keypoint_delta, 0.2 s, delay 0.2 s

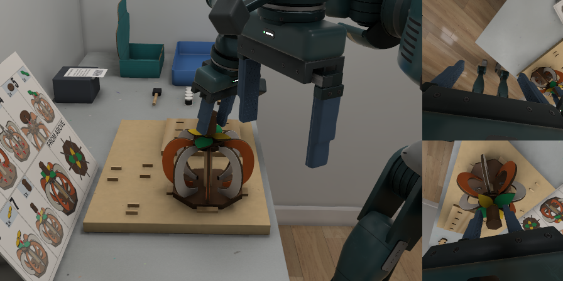R 11 388 862, -19 97 17, -68 -1 -73, 42. L 78 224 484, 0 100 0, -50 0 87, 110. Base. Camera 563, 1 44 90, 100 -2 0

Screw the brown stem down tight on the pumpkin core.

R476493521532507470544508461 L500500500 B500500500
